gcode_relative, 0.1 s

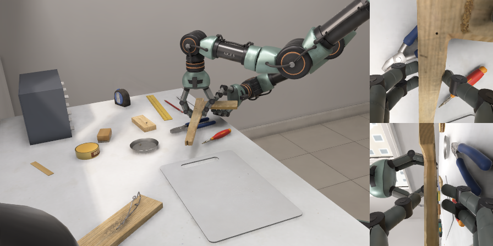R 586 98 831, 30 95 1, 1 0 -100, 27, tips 0 -23 146, 12 21 146, -12 21 146. L 622 190 832, 1 -2 -100, -96 -27 0, 27, tips 0 22 145, 12 -22 146, -12 -22 146. Camera 149 1296 1302, 39 -83 -39, -91 -41 -6

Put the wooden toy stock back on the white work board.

T1 G91 G1 X-0.6 Y-2.8 Z0.4 A0.0 B0.0 C0.0 S27.5
T2 G91 G1 X0.0 Y0.0 Z0.0 A0.0 B0.0 C0.0 S12.1
